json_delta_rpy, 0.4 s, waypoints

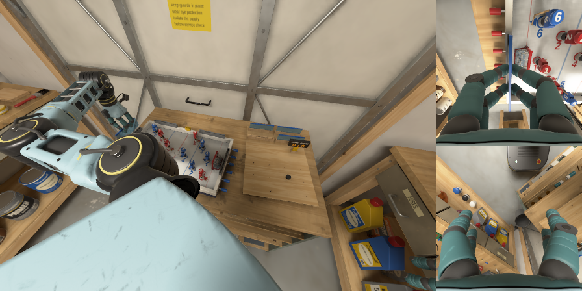R 357 -201 290, 0 0 -100, 0 100 0, 112, tips 19 -66 131, 19 66 131, -19 66 131, -19 -66 131. L 49 730 132, 1 -1 -100, 59 -81 1, 0, tips 19 8 130, 19 -6 130, -19 -6 130, -19 8 130. Base. Head 53 50. Camera 96 64 604, 38 52 -77, 80 -60 0

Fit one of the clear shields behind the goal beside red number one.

{"right": {"position": {"x": 0.8, "y": -1.0, "z": -0.8}}, "left": {"position": {"x": -2.9, "y": 2.2, "z": -5.5}, "rotation": {"roll": 0.3, "pitch": 0.4, "yaw": -0.4}, "thumb": {"thumb_x": 0.0, "thumb_y": -22.7, "thumb_z": -13.6}, "index": {"index_x": 0.0, "index_y": 34.0, "index_z": -25.0}, "middle": {"middle_x": 0.0, "middle_y": 31.0, "middle_z": -23.3}, "ring": {"ring_x": 0.0, "ring_y": -34.0, "ring_z": -25.0}}, "base": {"forward": 0.1, "left": -0.2, "turn_left": 0.0}, "head": {"pan": -0.2, "tilt": 0.0}}
